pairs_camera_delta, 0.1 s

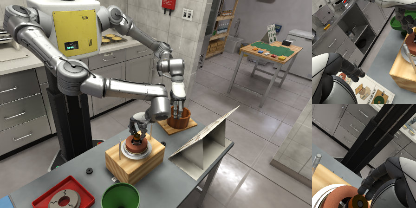R -87 146 939, -9 82 56, -72 -44 54, 36, tips 14 25 134, 25 77 135, 6 77 136, -11 44 71. L 94 30 1054, -10 83 55, -20 -56 80, 104, tips 9 10 133, 26 -113 135, 7 -113 135, -11 -43 72. Base. Camera 865, 10 -83 -56

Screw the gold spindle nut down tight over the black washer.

R: position x=-1 y=+0 z=-2 rotation rx=-0.5 ry=-1.7 rz=-0.3 grip=+1 thumb thumb_x=+0 thumb_y=+0 thumb_z=+0 index index_x=+0 index_y=+0 index_z=+0 middle middle_x=-1 middle_y=+1 middle_z=-1 ring ring_x=+0 ring_y=+0 ring_z=+0 | L: position x=-1 y=+0 z=-1 rotation rx=+0.1 ry=+0.1 rz=-0.1 thumb thumb_x=+0 thumb_y=+1 thumb_z=+0 index index_x=+0 index_y=+0 index_z=+0 middle middle_x=+0 middle_y=+0 middle_z=+0 ring ring_x=+0 ring_y=+0 ring_z=+0 | base forward=+0 left=+0 turn_left=+0.0
